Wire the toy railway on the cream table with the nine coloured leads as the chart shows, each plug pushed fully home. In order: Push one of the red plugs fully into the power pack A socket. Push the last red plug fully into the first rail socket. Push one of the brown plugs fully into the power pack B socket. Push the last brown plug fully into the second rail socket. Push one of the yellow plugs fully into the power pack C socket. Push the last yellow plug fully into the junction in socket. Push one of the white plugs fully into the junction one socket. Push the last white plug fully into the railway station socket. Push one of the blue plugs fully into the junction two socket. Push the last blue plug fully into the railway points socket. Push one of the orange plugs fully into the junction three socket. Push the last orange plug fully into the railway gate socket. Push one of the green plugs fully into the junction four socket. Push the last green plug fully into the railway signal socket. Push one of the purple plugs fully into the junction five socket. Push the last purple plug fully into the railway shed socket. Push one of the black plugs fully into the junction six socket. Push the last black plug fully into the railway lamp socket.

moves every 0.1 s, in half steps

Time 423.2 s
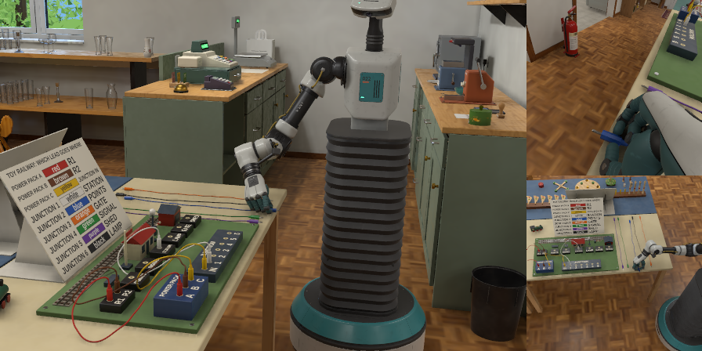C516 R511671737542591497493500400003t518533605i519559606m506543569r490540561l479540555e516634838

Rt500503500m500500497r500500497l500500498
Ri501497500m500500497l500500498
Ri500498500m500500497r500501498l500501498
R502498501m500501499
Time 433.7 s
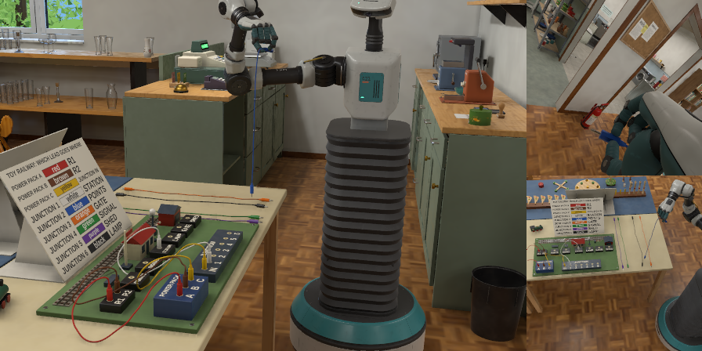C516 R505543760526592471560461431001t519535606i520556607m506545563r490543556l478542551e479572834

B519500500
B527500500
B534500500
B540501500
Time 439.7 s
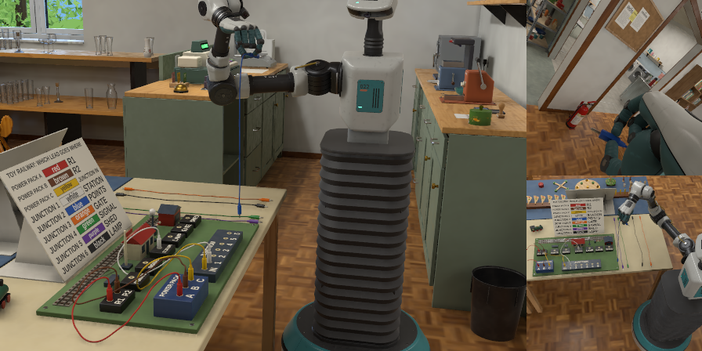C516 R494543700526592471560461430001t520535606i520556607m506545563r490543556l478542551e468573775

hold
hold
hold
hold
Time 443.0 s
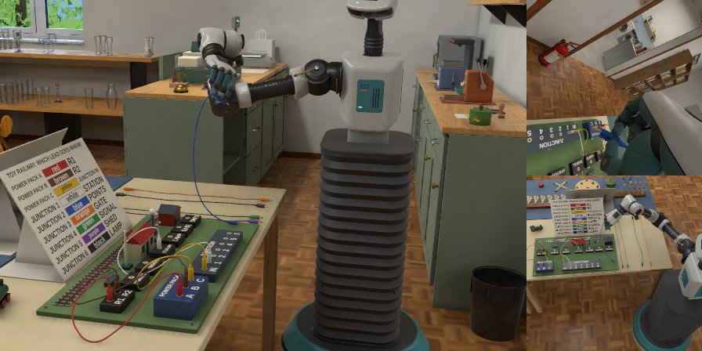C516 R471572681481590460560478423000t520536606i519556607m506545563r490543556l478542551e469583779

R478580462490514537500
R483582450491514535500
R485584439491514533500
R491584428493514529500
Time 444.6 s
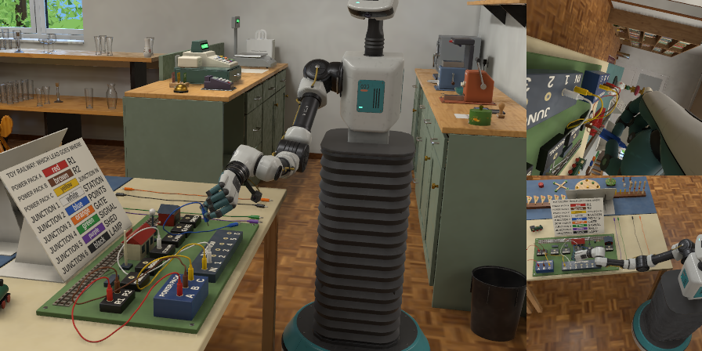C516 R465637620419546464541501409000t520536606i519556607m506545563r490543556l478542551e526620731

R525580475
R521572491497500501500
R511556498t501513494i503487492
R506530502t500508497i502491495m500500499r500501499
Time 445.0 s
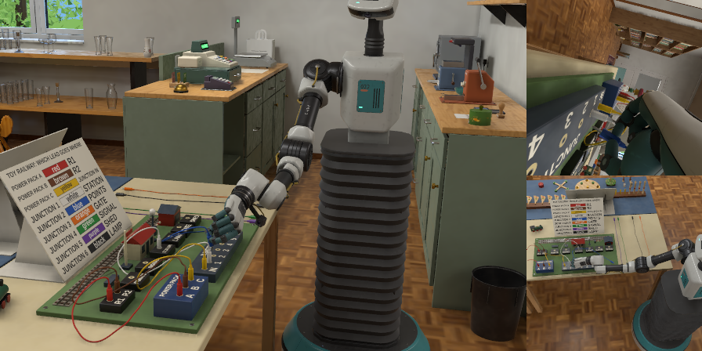C516 R468651618418545463541500409000t520536606i519556608m506545563r490543556l478542551e529619729

R504510501t500506498i502493496
hold
Ri501492495
Rm500500501
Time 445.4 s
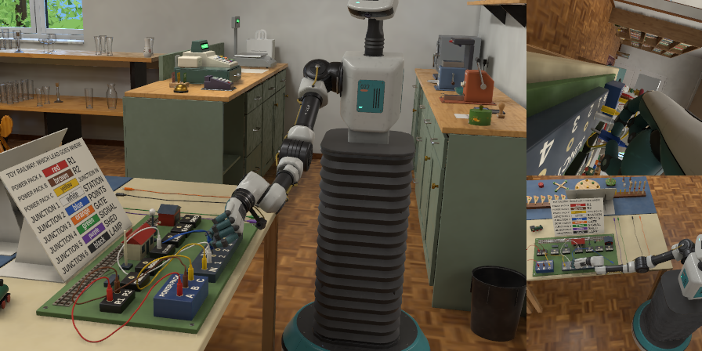C516 R468652618418545463541500409000t519535606i519556608m506545562r490544555l478542551e529619729

hold
R501494503
hold
hold
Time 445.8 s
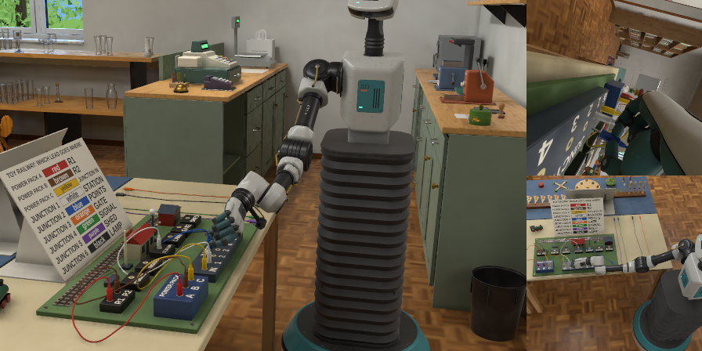C516 R468651618418545463541500409000t519535606i519556608m506545563r490544555l478542551e529619729

R501494503
hold
hold
R504498506
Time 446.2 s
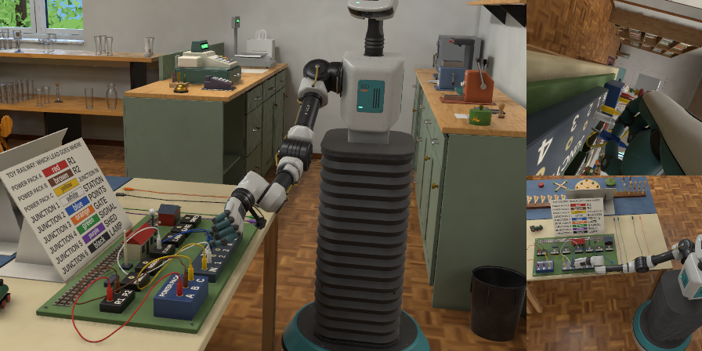C516 R468651618418545463541500409000t519535606i519556608m506545563r490544555l478542551e529619728

R505498508
R506500507
hold
R503500503
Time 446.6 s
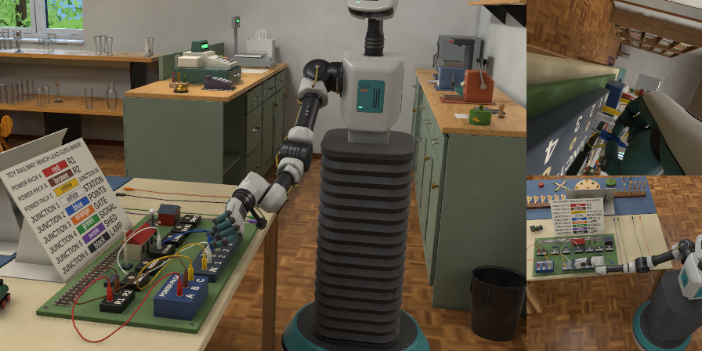C516 R468652619418545463541500409000t519535606i519556608m506545563r490544555l478542551e530620729

R503504503
R503506503
R501504503
hold
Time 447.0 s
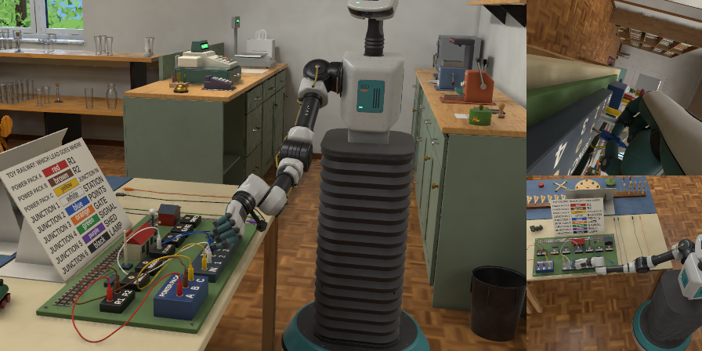C516 R469654619418545463541500409000t519535606i519556608m506545563r490544555l478542551e529620729

hold
hold
R505498504
R509500505
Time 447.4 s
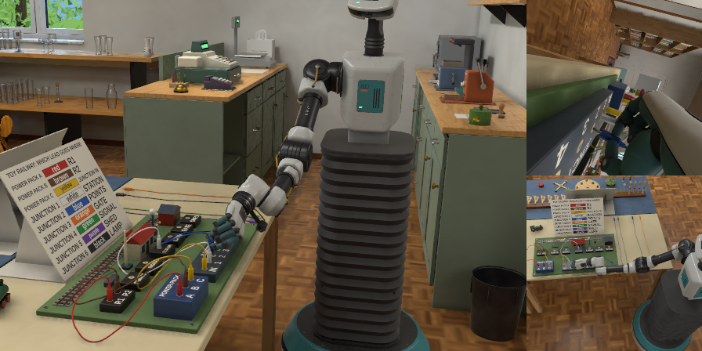C516 R469654619418544463541500409000t519535606i519556608m506545563r490544555l478542551e529620729

R513500505
R511500504t500507496r500500501
R507502503t500509495i502490493
R505504504t501511494i502489492
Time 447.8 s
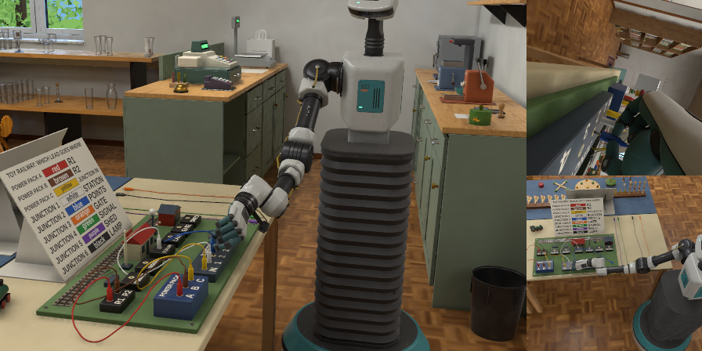C516 R470654619418544463541500409000t518535606i519556608m506545563r490543556l478542551e530621730

R503506503t502513493i503487491
R503510503t502514493i502485490
Rt503515492i501483488
Ri503484489
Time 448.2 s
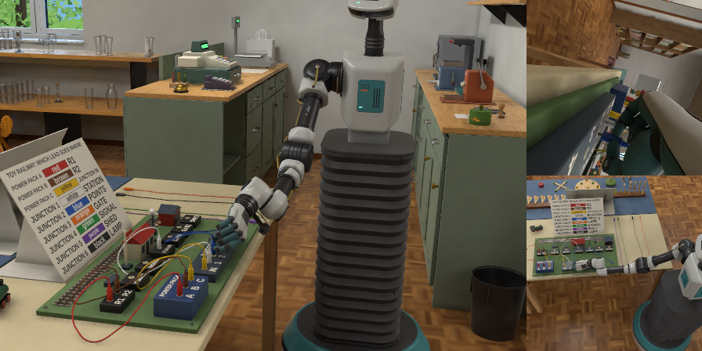C516 R470656619418544463541500409000t518536606i519556608m506545563r490543556l478542551e530620730

hold
hold
R503502503
R503506503
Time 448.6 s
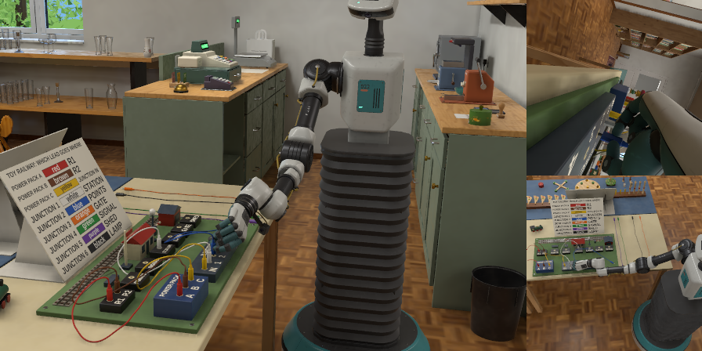C516 R470656619418544463541500409000t518536606i519556608m506545563r490543556l478542551e530620730

R503510503
R505514504
R504516506
R504520506
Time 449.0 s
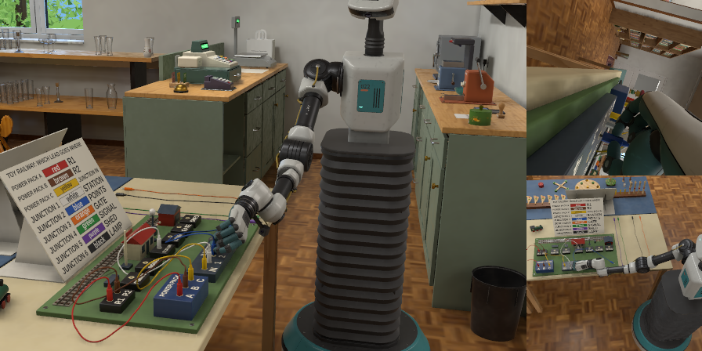C516 R471657619418544463541499409000t517536606i519556608m506545563r490543556l478542551e529620729

R502520507
R502522507
R503520508
hold
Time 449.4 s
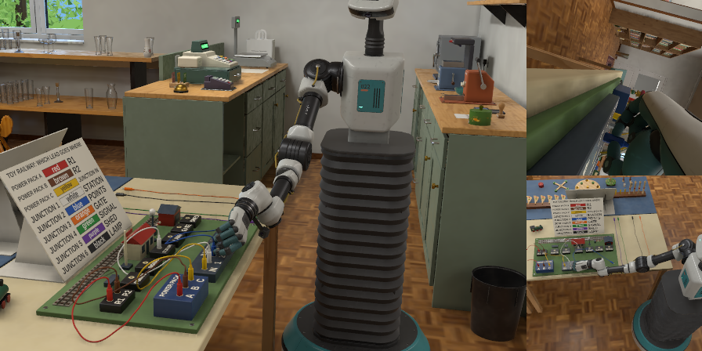C516 R470658619418544463541499409000t517535606i519556607m506545563r490543556l478542551e528619729

hold
R500500504504502500500t503508496i502492495
R500492504t500499500i500499500
R501490503503500499500t500498500i500502500
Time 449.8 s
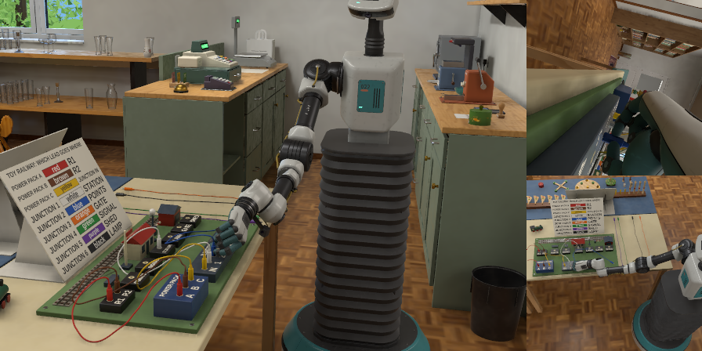C516 R471658619418545464541501409002t517534606i519556608m506545563r490543556l478542551e530619729

Rt499496502i499504500
Rt500494499i499509500m500499503r500499502l500499501
R505490504t500493500i499508500m500499506r500498506l501497503
R520482510t501497500i499505500m500500506r500499504l500499503
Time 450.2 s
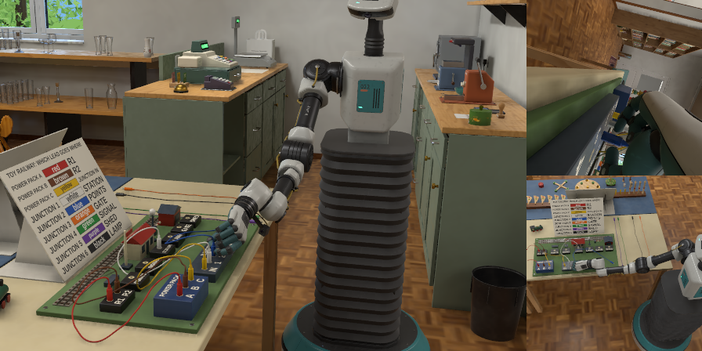C516 R471657619419545464541501409012t517527606i518565607m506544567r490542560l478540553e530620729

R540474520m500500506r500497504l500500505
R553462525m500499505r500498504l500499505
R552450526t500501500m500499504r500499505l500500503
R540426520l500500502
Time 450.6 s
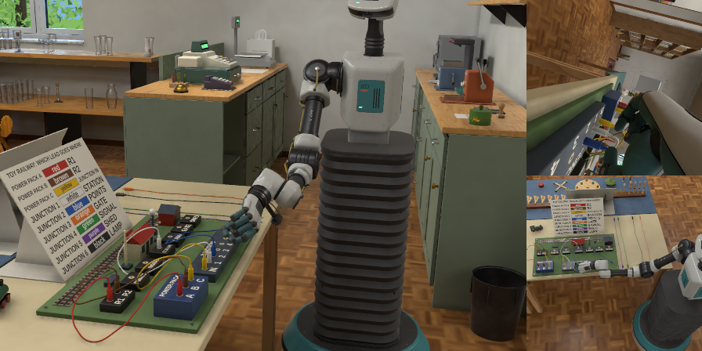C516 R480649624419545464541500409012t517528606i517566607m506543573r490540565l478540558e536627736

R526410516503502499500l501500501
R514400520505500491500m500500501
R509406531511498483500
R499436542514498475500l500499501
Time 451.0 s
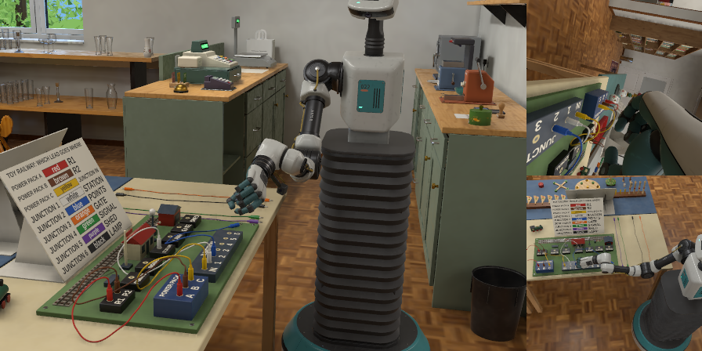C516 R483631629423553465542502409011t517528606i517566607m506543574r490540566l479540559e537628736

R490470548519498469500
R485490550520498465500
R485494550520496465500
R486496548520496465500
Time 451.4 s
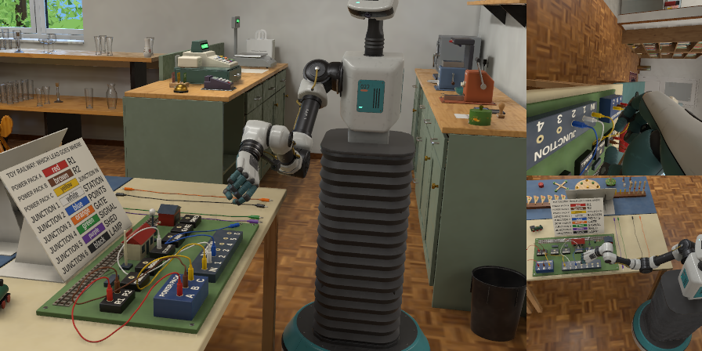C516 R481631639438574472545503411011t517529606i517566607m506543574r490540566l479539560e528627737

R486496548521496463500
R485494545521498463500
R485496545520498465500
R485496545520498465500
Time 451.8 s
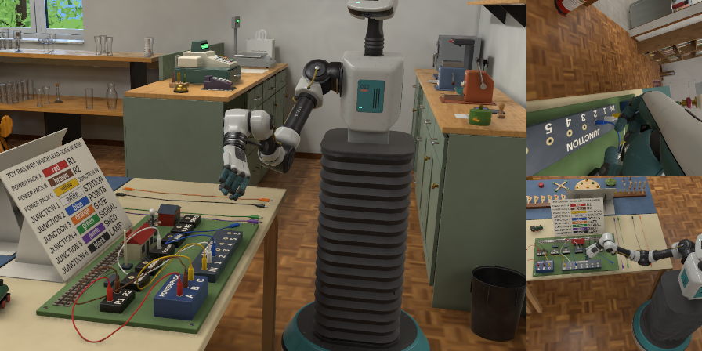C516 R478631648460590482548504412011t517529606i517566607m506543574r490540566l479539560e515622739

R485498545520496465500
R485498544520496465500
R485498544520496465500
R485498545521498463500
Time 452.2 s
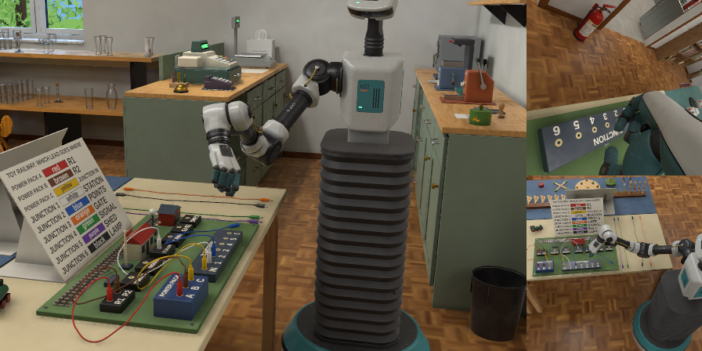C516 R476632658483598495551505414011t517529606i517566607m506543574r490540566l479539560e503617743

R485498545518498464500
R485500545518498464500
R486502546520496465500
R486500546520496465500
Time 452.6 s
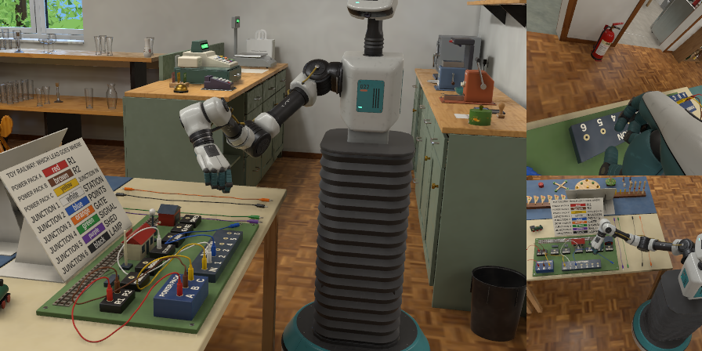C516 R473633667508599509554503416011t517529606i517566607m506543574r490540566l479539560e495610746

R486500546520496465500
R486502548517496466500
R487502544516496470500
R490500537513498477500
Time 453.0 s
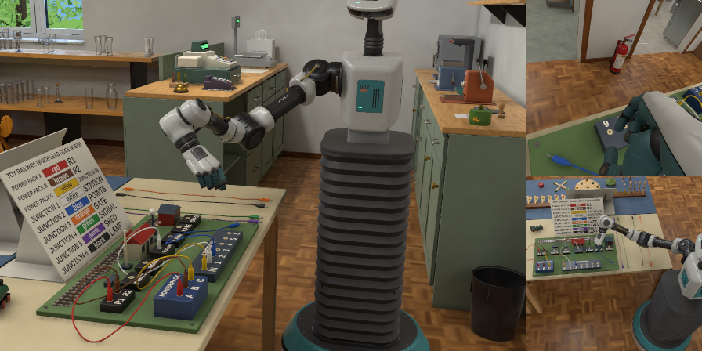C516 R471634677530593521557501418011t517529606i517566607m506543574r490540566l479539560e490604746

R494498526511498483500
R499498515506500490500
hold
hold
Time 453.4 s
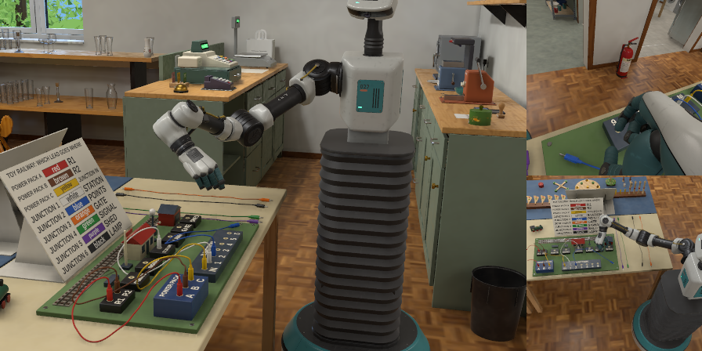C516 R470634679536590525557500418011t517529606i517566607m506543574r490540566l479539560e489601745

hold
R503496503
R505500504
R513516511
R521538519499498502500
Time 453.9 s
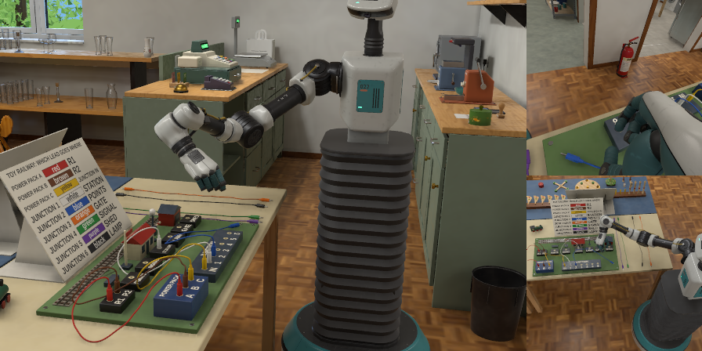C516 R472636680535590525557500418011t517529606i517566607m506543574r490540566l479539560e489603747

R530562527i500499500
R537576531499498502500i500499500
R544588536t500503499i500497499m500500499r500500499l500500499
R542588536500498500500t500501500i500499500m499500500r499500500l501500500
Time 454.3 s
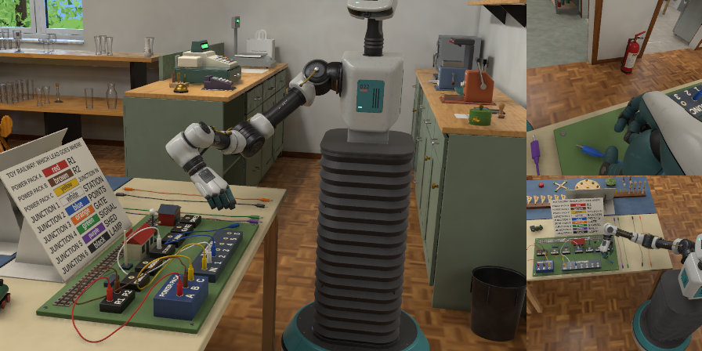C516 R479653687534591525558501419009t517530606i518564607m506543574r490540566l479539559e490613757

R533582530m500500501
R521568519498498499500m500500501l500500501
R512552509
R505536504499500502500r501500500
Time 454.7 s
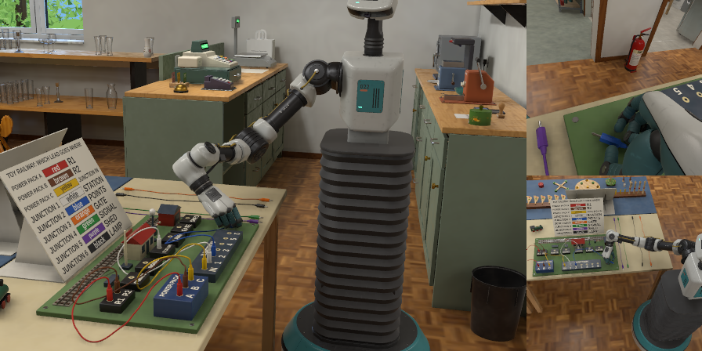C516 R482667690534591525559500419009t517530606i518565608m506543574r489540566l478539560e493619762

R504518501
hold
hold
Rt500505500i501496500
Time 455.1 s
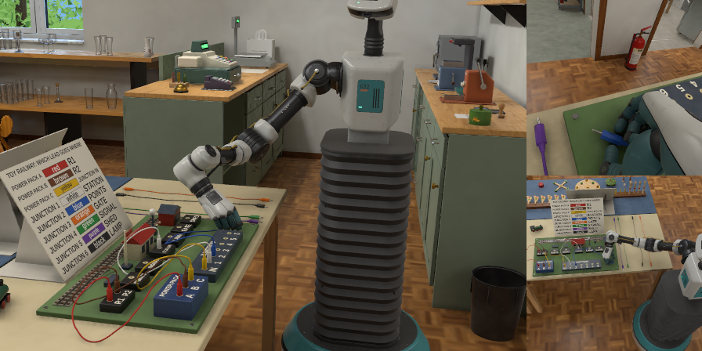C516 R482668690534591525559500419009t518530606i518564607m506543574r490540566l479539560e494620761

hold
R501498503i501496500
Ri500496501
Ri500496501
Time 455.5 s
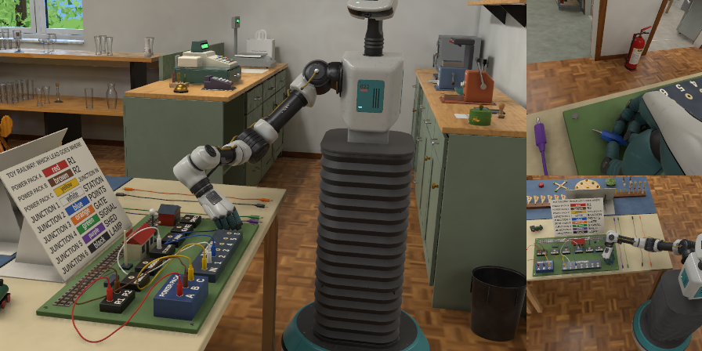C516 R482668690534591525559500419002t518534606i519559608m506543574r490540566l479539560e494620761

Rt499501500i500495500
Rt500499499i500499499l500500499
Rt500502498i500498498m500500497r500500498l500501498
Ri500497498r500500497l501500497
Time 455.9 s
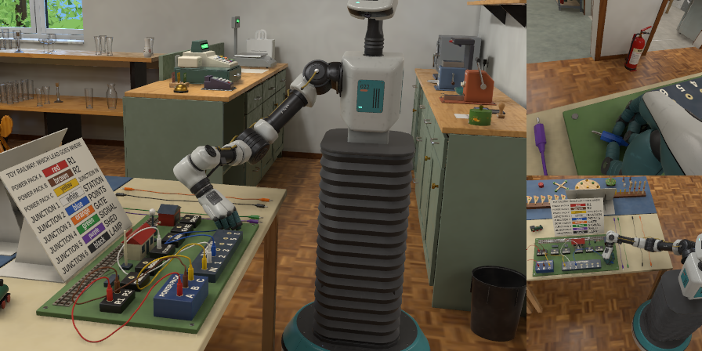C516 R482668690534591525559500419001t518534605i519558607m506543573r490540565l478539558e494620761

R501496503t500504499m500500497l501501497
Rm500500497r500500497
Rm500500497r500500497l501500498
Rt500501500i500498500m500500497l500500498
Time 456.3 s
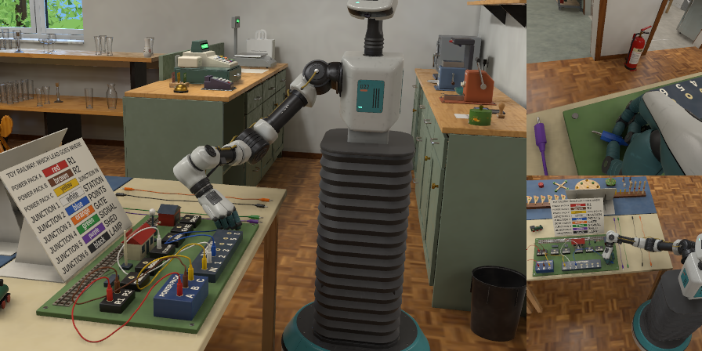C516 R482668690534591525559500419000t518535605i518558607m506543570r491540562l479540556e494620762

R504492501t500502499m500500497r499501498
R504474501t501505498i501495498l500501499
R503450499499500502500t501507497i501493496m500501498r500501498l500501498
R497422492495500509500m500501498r500501497
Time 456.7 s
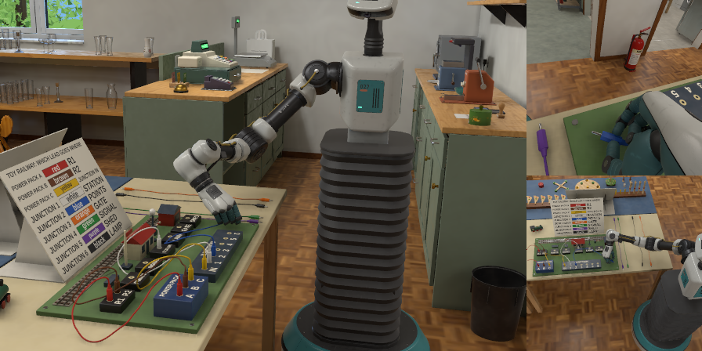C516 R482662689533591525559501419000t518535605i519557607m506544566r490541559l479541553e492619763

R494408483490502515500t501507497i501493497m500501497l500501498
R490406470484504524500r500501498l500501498
R488416463482504530500
R485422460481504531500m500500499r500501499
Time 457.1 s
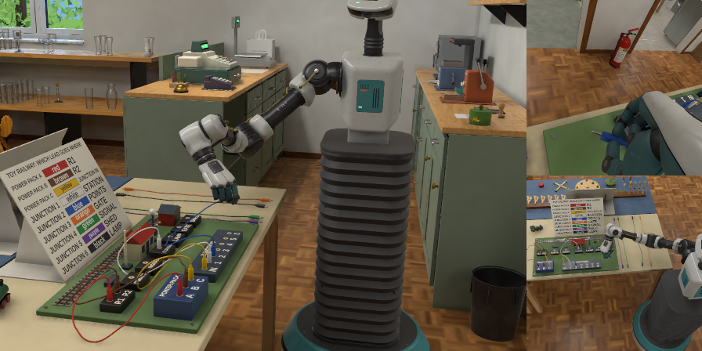C516 R479645683516598514557502418000t518535606i518557608m506545564r490542557l478542551e489616764

R485424460481504531500
R485424460481504533500
R487426461480504535500
R487428463481504533500
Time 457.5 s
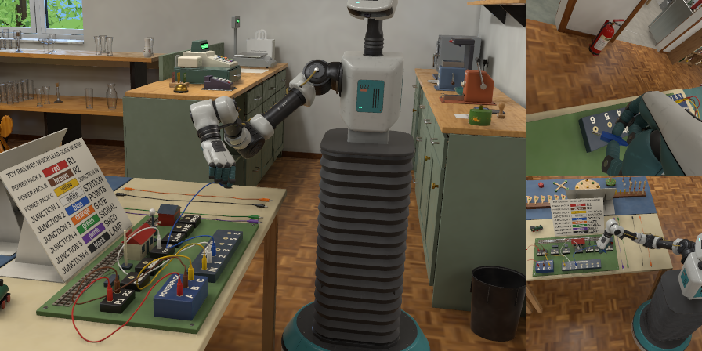C516 R475632675496600502554504416000t518535606i518557608m506545563r490543556l478542551e490614760

R487426463481504533500t501509496i502491495
R487426463481504533500t501507497i502493496r499501499
R487428461480504535500t501508496i502492496
R485426460480504535500
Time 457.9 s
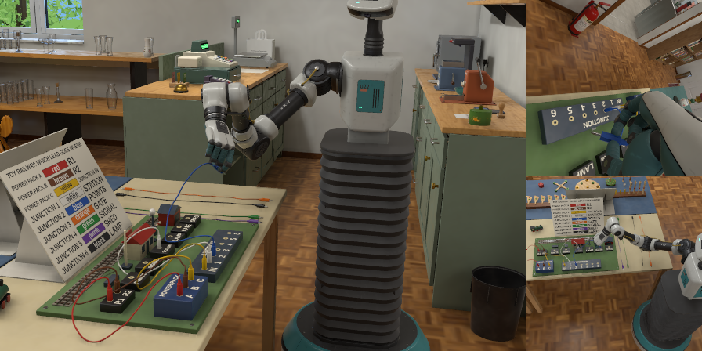C516 R471618666473596489550504414000t518535606i520556608m506545563r490543556l478542551e494614751

R485428460480504535500t501510495i501491495
R487430463481504531500t501509495i500492495
R490436466484502530500t501510495i500491495
R489446472486502525500t501507496i500493496m500501499
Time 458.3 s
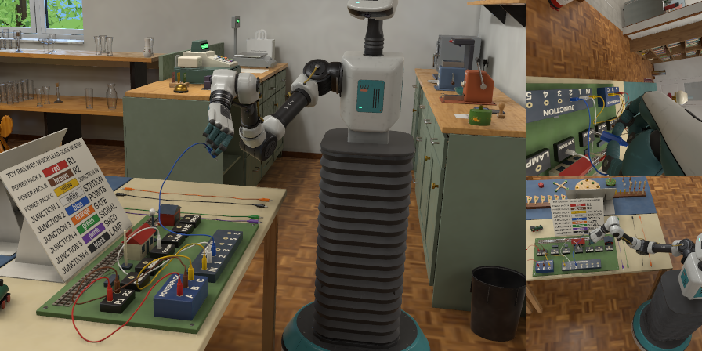C516 R466602657450584477547504412000t518536606i519556608m506545563r489543556l478542551e500612742

R493462480489502517500t501508496
R497478490494502510500t501507497
hold
hold
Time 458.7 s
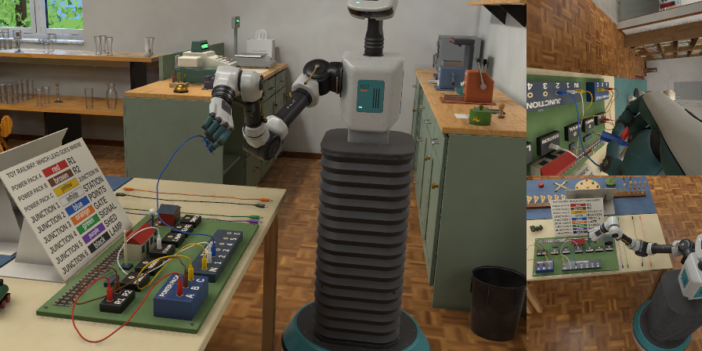C516 R465599654445580475546504411001t518535606i519556608m506546562r489543556l478542551e502612739

hold
hold
hold
R504498501
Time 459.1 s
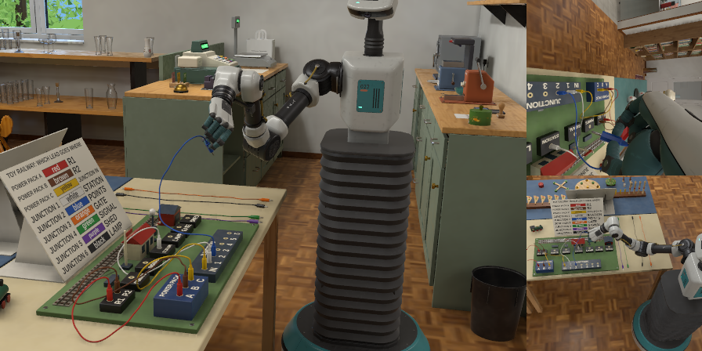C516 R465599654445580475546504411001t518535606i519556608m506546562r489543556l478542551e502612739

R504498500
hold
hold
hold
B502500500
